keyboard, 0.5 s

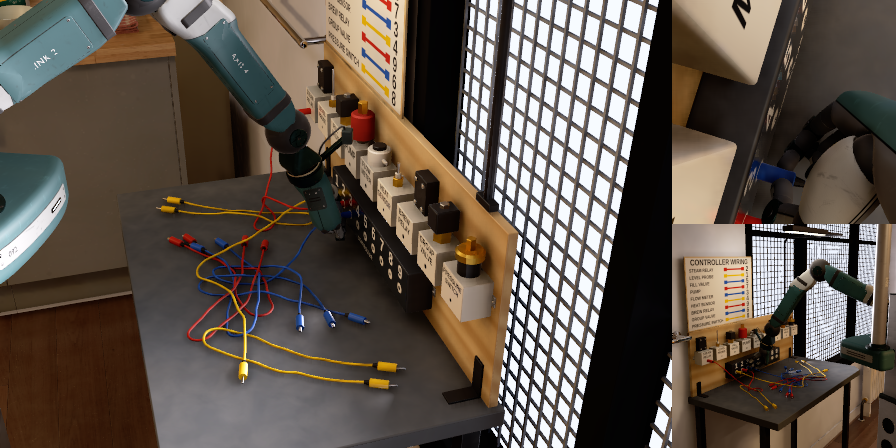R 8 756 1337, 30 61 73, 11 74 -66, 1, tips 15 35 106, 19 56 108, 7 45 62. Base. Camera 808, 0 50 87, 100 0 0

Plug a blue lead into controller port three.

> a14 r14 s13 z14 thumb -1 -20 6 index -3 20 5 middle 0 -1 5
